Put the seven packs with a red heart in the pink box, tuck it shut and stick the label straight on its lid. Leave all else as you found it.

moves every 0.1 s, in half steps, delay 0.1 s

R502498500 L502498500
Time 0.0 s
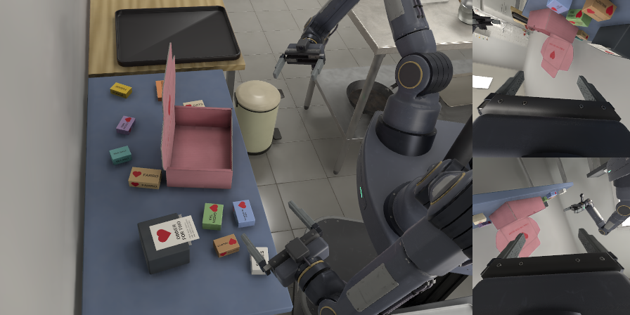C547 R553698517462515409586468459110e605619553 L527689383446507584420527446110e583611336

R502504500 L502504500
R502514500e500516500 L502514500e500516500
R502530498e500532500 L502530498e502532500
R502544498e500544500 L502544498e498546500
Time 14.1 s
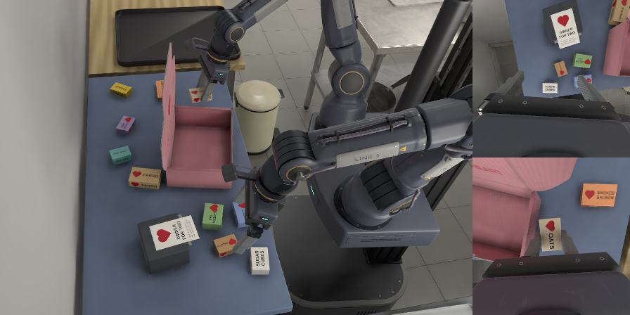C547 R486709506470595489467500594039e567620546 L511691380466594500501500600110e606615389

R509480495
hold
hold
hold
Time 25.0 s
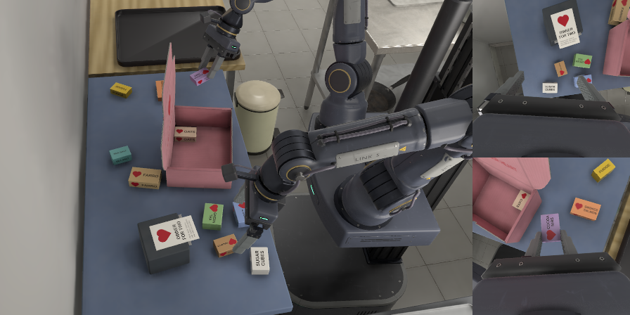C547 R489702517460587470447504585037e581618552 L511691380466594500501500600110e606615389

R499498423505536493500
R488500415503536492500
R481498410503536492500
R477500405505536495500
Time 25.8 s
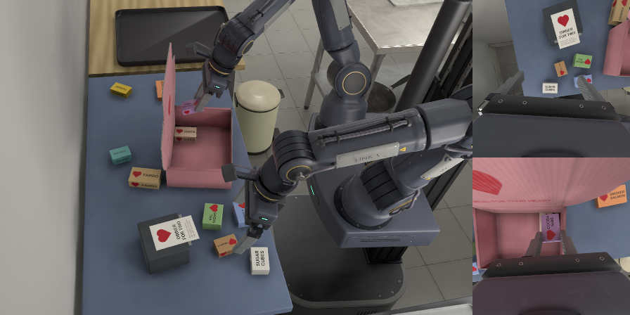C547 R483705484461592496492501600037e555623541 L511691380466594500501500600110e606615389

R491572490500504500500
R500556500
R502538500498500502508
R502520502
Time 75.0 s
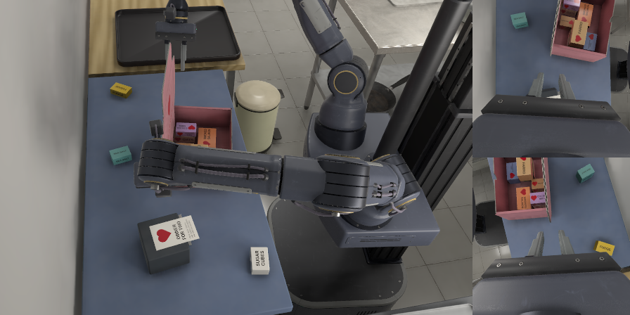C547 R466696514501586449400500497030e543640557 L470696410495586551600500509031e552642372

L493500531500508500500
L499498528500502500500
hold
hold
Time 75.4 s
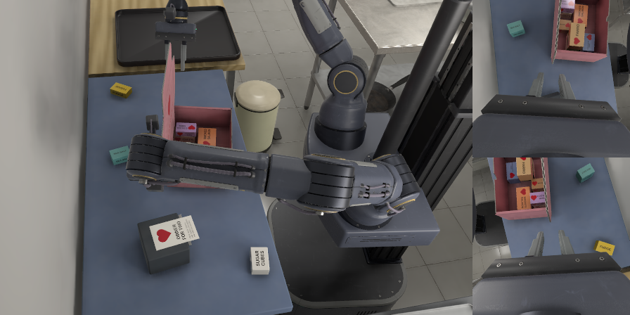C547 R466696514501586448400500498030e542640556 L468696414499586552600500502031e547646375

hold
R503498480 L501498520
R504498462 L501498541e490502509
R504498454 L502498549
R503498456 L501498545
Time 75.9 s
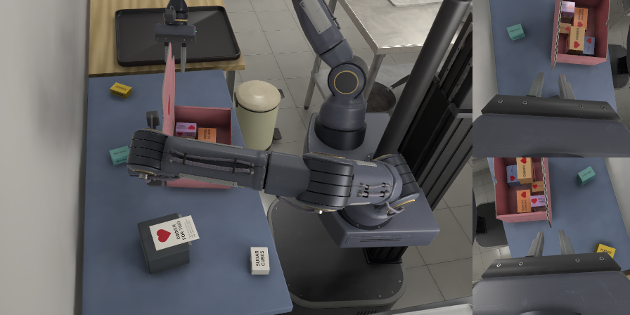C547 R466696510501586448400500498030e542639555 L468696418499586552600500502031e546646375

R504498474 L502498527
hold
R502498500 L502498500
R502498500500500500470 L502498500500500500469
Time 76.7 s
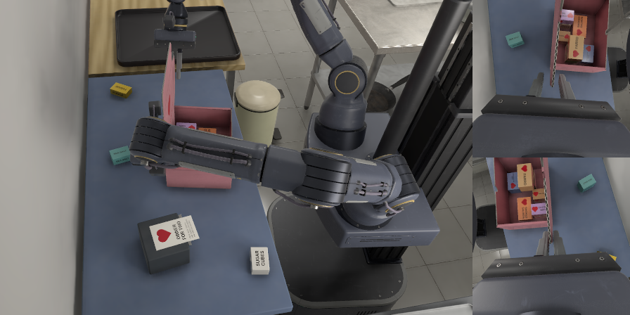C547 R466696504501586449400500498002e541639553 L468696424499586552600500502020e545645377

R502500500
hold
hold
R502500500500502500500
R506500499500508500500 L504498499500492500500
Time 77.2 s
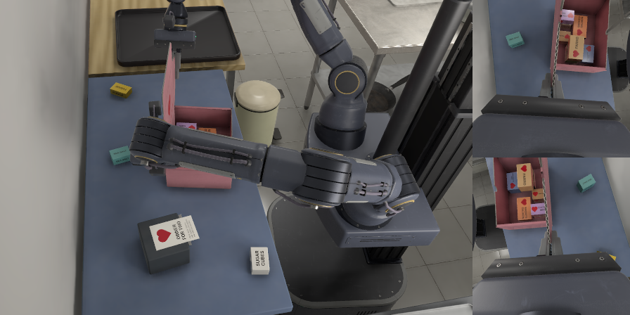C547 R466696504501586449400500498002e542638553 L468696424499586552600500502002e545645377

R508500499500516500500 L508500499500484500500
R514500498500526500500 L514498502500474500500
R517500497500532500500 L516498503500466500500
R517500497500536500500 L517498505500464500500
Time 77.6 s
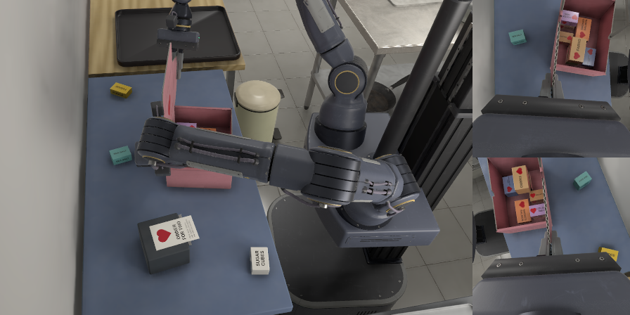C547 R467696504495586449400500510002e546635554 L469696425493586551599500514002e550642376

R517500495500538500500 L517498505500464500500
R517500495500538498500 L517498507500462498500
R517498493500538498500 L517498509500462498500
R517500493500538500500 L517498509500462500500
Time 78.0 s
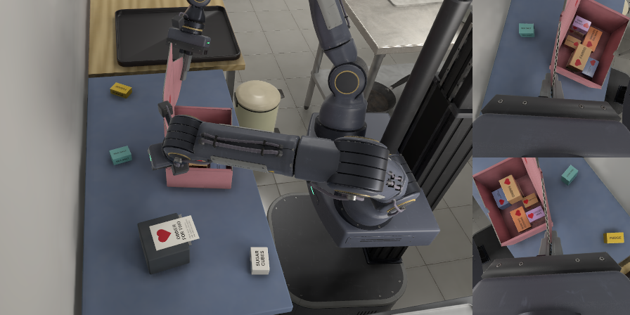C547 R471696503480586452408500539002e557627553 L473696426477586547590500543002e561632376

R518500491500538500500 L516498511500462500500
R516498490500538500500 L514498511500462498500
R514498488500538498500 L514498513498462498500
R514498488500536500500 L514498513498464500500
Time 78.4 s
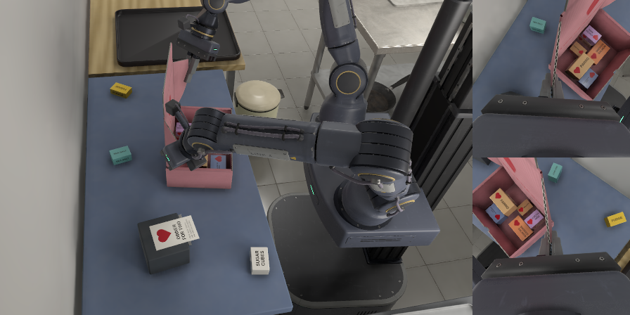C547 R474696502468585459421500561002e564623550 L475696427466585540577500564002e567627379

R514500486500536500500 L514498514500464500500
R513500486500536500500 L512498514500462500500
R511500486500538500500 L512498516500462500500
R511500486500538500500 L510498516500464500500
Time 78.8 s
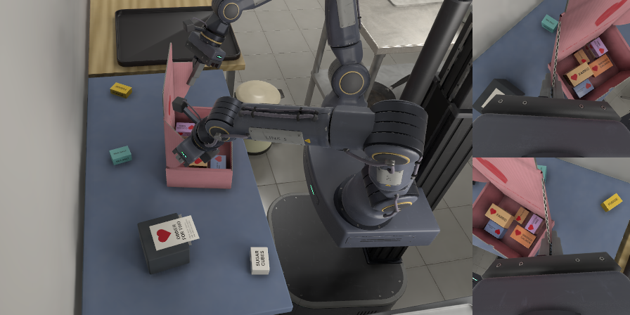C547 R477696499457585471444500583002e570618545 L478696430455585527552500585002e573621386

R511500486500536500500 L510500516500464500500
R511500484500536502500 L509500518500464502500
R511502484499538504500 L509502518501464504500
R511504484499536508500 L509502518501464506500
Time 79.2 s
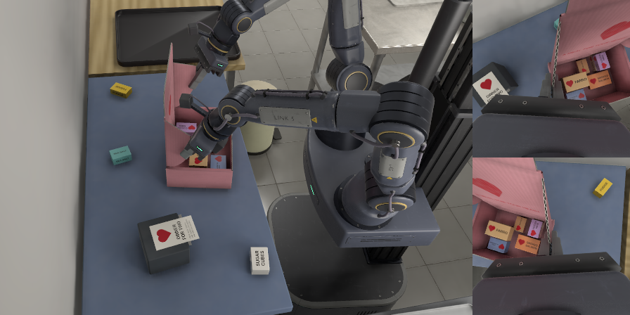C547 R479696496449584484469499595002e571616540 L480697433448584514527501596002e575618393

R511506484498536512500 L512504516502464511500
R513508486497532516500 L512508514502468514500
R514512488496528522500 L514512513503472521500
R515516492496520526500 L515514509502480527500
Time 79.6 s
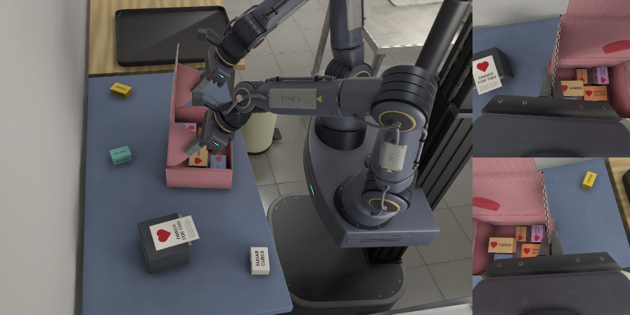C547 R480698493440580496492499600002e572615537 L482698436439580502504501600002e577616399

R517518497497514530500 L515518507501486531500e506494527
R516520499499508532500 L516520503499494530500e498496522
R514520500501502531500 L514520500497500530500
R512522504503498529500 L513522496497502530500
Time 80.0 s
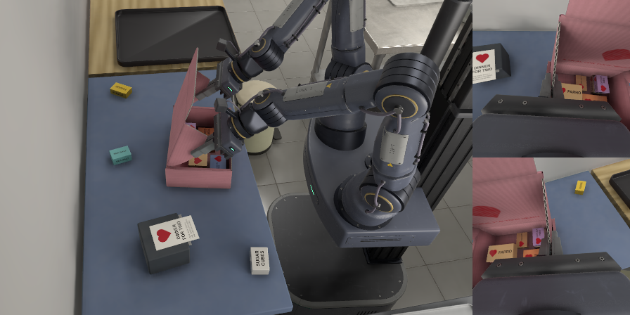C547 R484701492423564501502501600002e573614533 L485701438423564496494499600002e579614405

R511524506505496533500 L513524496495504532500
R510522504503496529500 L511522496495504530500
R506516503503496521500 L507516497497504520500
R504508501502498511500 L504510499498502512500
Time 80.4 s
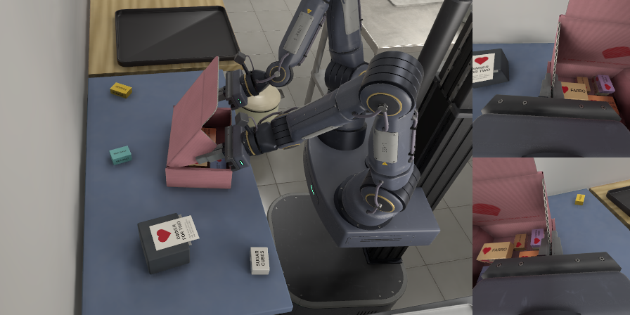C547 R486706492410543498498500600002e565615528 L487706437410544498498500600002e572616407

R502504500501500504500
L502500502
hold
R500500500500500498500
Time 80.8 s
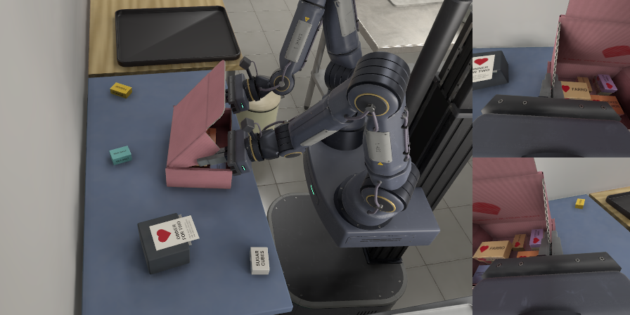C547 R487707492408538497497499600002e562617526 L488707437408538499499501600002e568617408

hold
hold
R500500500500500500518
hold
hold
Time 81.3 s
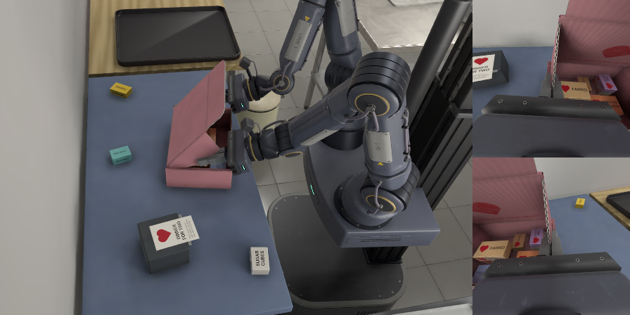C547 R487707492408538497497499600002e562617527 L488707437408539498499501600002e568617408

hold
R500498500
hold
R512500502
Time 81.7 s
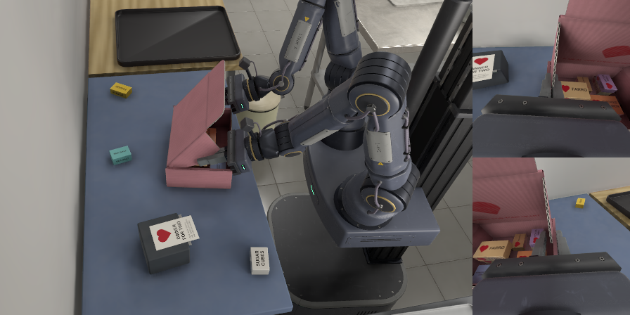C547 R486707492408539497497499600020e562617527 L488707437408539498499501600002e569617408

R530504503
R542506503502498500500 L502500500
R542506503
R532506513
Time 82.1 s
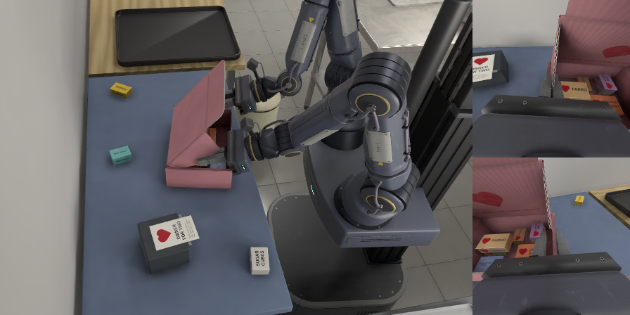C547 R493708493408538497496498600020e563616527 L488707437408539498499501600002e569617408

R517502533
R508486540505496497530
R510462528512488492500
R517442509518480487500
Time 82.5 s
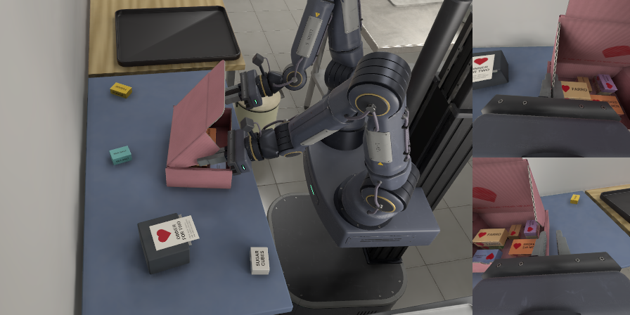C547 R496705499409541495492494600024e573614535 L488707437408539498499501600002e569617408

R520430489523476486500
R520430475520476487500
R517436472520476487500
R514442476520476487500
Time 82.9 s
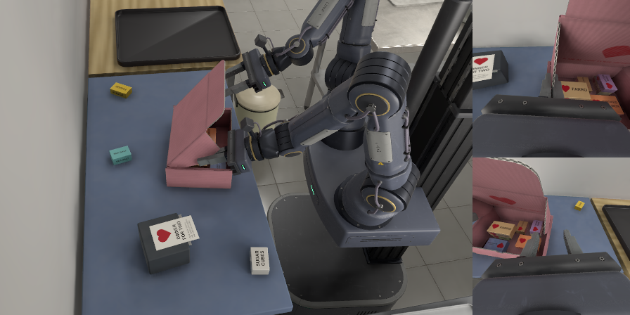C547 R500691496415551487474481595050e595616549 L488707437408539498499501600002e568617408

R510444479520478487500
R507446483520478487500
R502448486521476485500
R500446488523474486500
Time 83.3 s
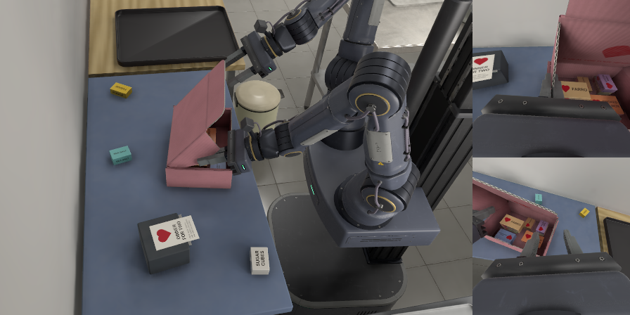C547 R501679492423562481456472585050e601618553 L488707437408539498499501600002e568617408

R498448489523474484500
R495448491525472484500
R491452492525472486500
R488454496523474486500
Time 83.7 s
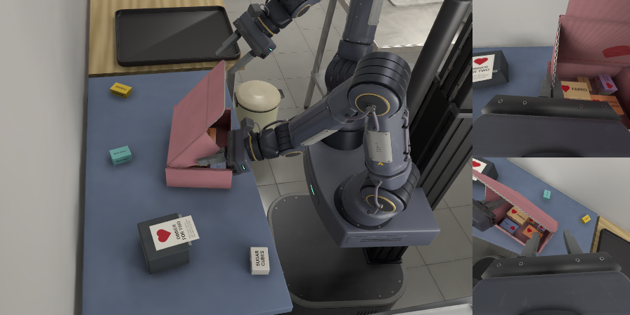C547 R500669490434572479440465572050e599618552 L488707437408539498499501600002e568617408

R489458494523474486500
R489460494523474486500
R486466489525474486500
R486474487523474486500
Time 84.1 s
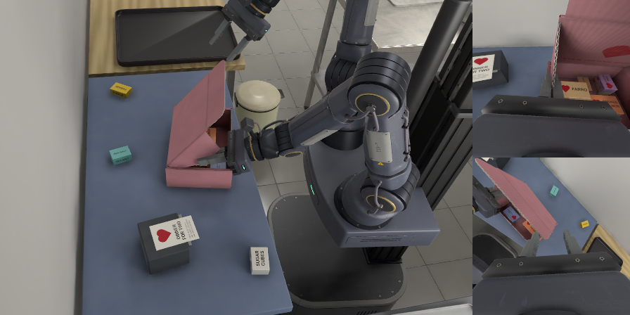C547 R497660489448583481422462550050e591615545 L488707437408539498499501600002e568617408

R485480483523474486500
R483486481523474486500
R482496475525474486500
R483504471523474486500
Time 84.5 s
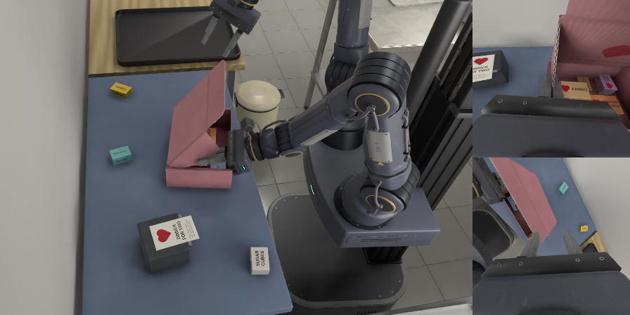C547 R493657485460590486411465529050e583613538 L488707437408539498499501600002e568617408

R483512467523474486500
R482516463522474488500
R484524449520478489500
R487532435516482490500
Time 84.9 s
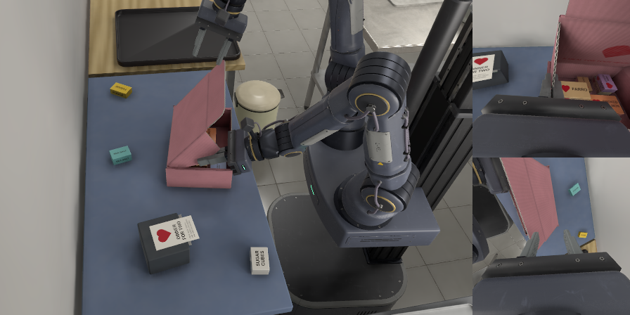C547 R488661476473596496404473504050e568614523 L488707437408539498499501600002e569617408

R492532436511488494500
R498524449
R503512472
R504504488 L500500500500500500500
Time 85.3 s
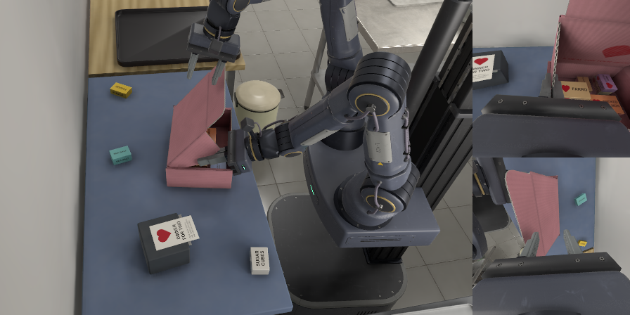C547 R487666465476597500403476497050e562616516 L488707437408539499499501600002e569617408

hold
hold
R512508502
R526518502500500498500
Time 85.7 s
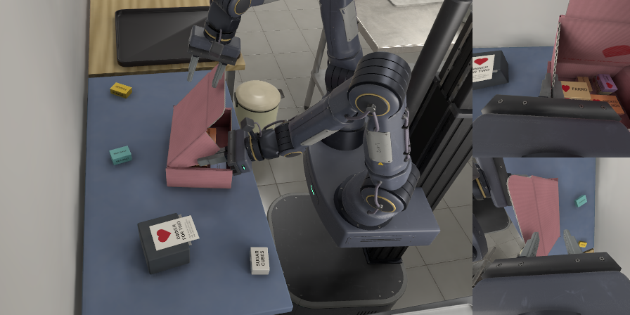C547 R488667465476597500403476498050e562616515 L488707437408539499499501600002e569617408

R536528502499500496500
R538538502499500496500
R530550501501500494500
R520554501501500492500
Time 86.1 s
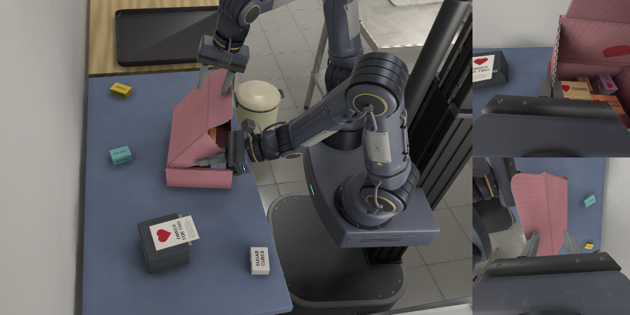C547 R495675465478598499402478498049e565615518 L488707437407537499499501600002e567617408

R508552501
R502542500501500496500 L500496500501500496518
R500524500
R502512500500500498500
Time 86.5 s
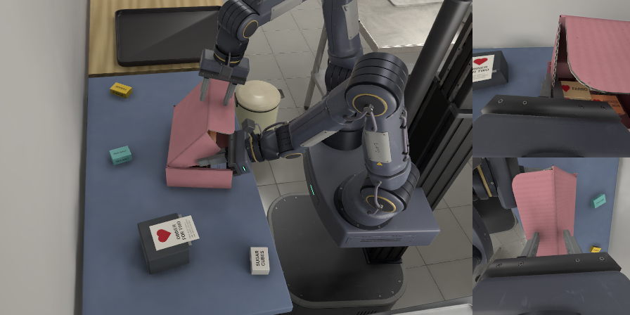C547 R495682465481598499402481498049e564615518 L488707437407537499499501600002e568617408

hold
hold
hold
hold
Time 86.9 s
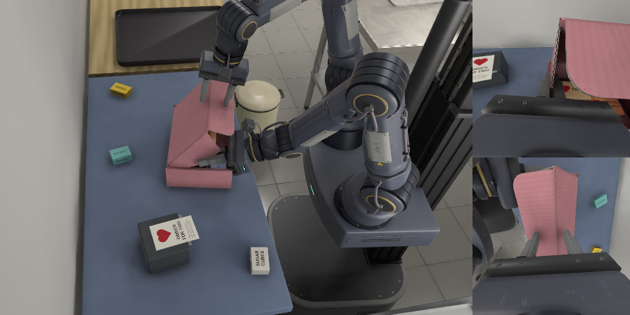C547 R495682465482598499402482498050e563615518 L488707437407538499499501600020e568617408

hold
L504502499
L518504499
L536508500498500500500
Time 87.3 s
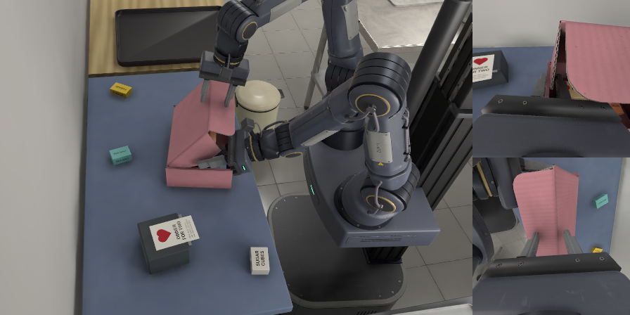C547 R496682465482598499402482498050e563615518 L489707437408539499499501600020e569617408

L544508501
L541506499
L530500493501500494500
L520496487500500486500
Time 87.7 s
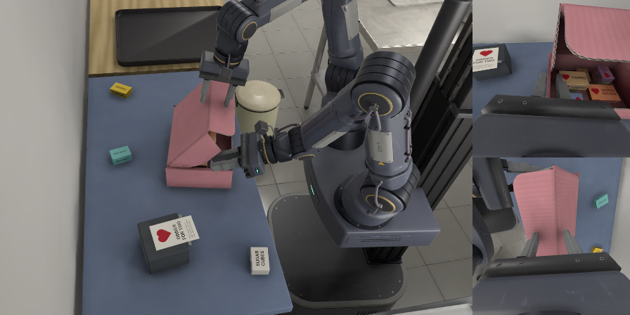C547 R496682465482598499402482498050e563615518 L497709436408540499499501600020e571616407

L524490480502498478500
L526490476502496474500
L523498482502498478500
L516512490503500484500
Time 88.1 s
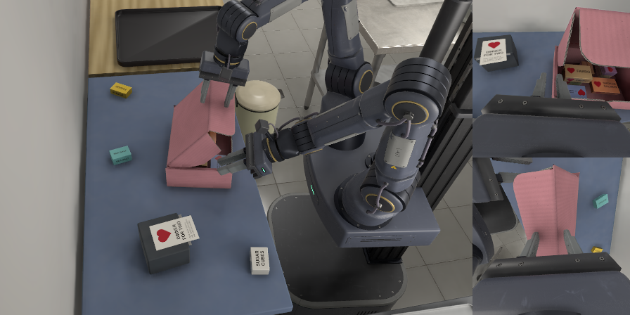C547 R496682465482598499402482498050e563615518 L502707432416554498498500600020e584613399

L507522495
R498506502 L503522496
R496520501499500508500 L502514500
R494536501500500514500
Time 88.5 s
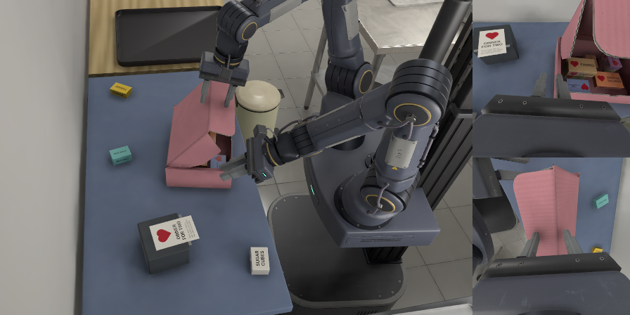C547 R495684465481598499402481498050e564615518 L502711431418557499498500600020e582614400

R496552501499500516500 L502504500
R500562502499500516500
R508564501500500524500 L502504500498500498500
R514558502501502531500
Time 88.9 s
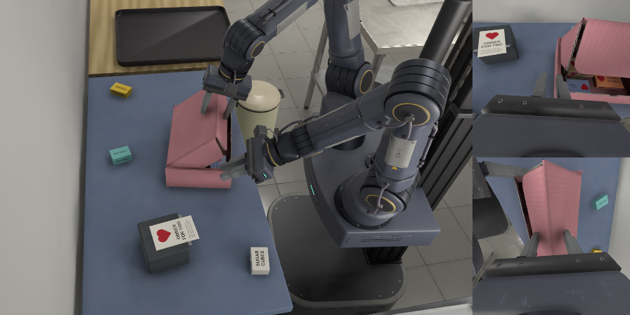C547 R496696465468595499405468498050e566614519 L502711431418557499498500600020e582614400

R516550503499500532500e534490489
R514544500499500528500e529492485
R512536500499500518500
R512532500501500508500
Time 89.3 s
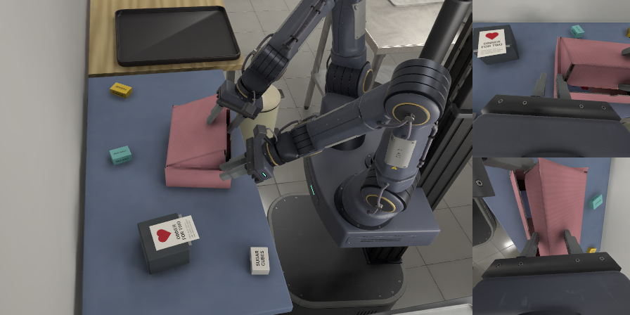C547 R499704465452588499412452498051e571613517 L502711432418557498498500600020e582614400

R508520501
R504508501500500500500
hold
hold
R508504501500500498525 L503484492
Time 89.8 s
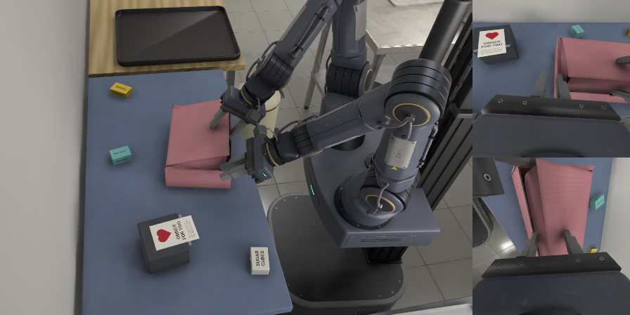C547 R500707465450587499413450498051e572613515 L502711431418557498498500600020e582614400

R516506501501500496500 L503464484496500499510
R522508502501500494500 L498458473486506498500
R520506501 L497466467474512496500
R512504500498500498500 L495480467468514495500
